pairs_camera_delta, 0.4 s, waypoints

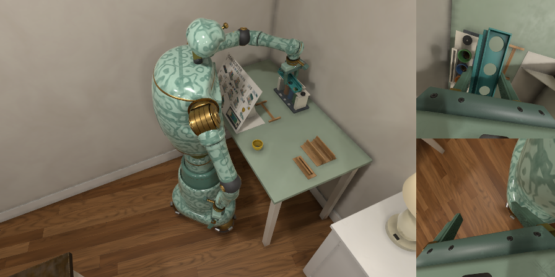R 16 459 1543, -32 67 67, 12 -67 73, 110. L 464 -331 1503, 14 62 77, -90 40 -16, 54. Base. Camera 1956, -8 -64 -77

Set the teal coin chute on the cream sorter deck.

R: position x=+0 y=+0 z=+0 | L: position x=+2 y=-42 z=+55 rotation rx=+0.7 ry=+3.1 rz=+2.3 grip=-9 | base forward=+0 left=+0 turn_left=+0.0
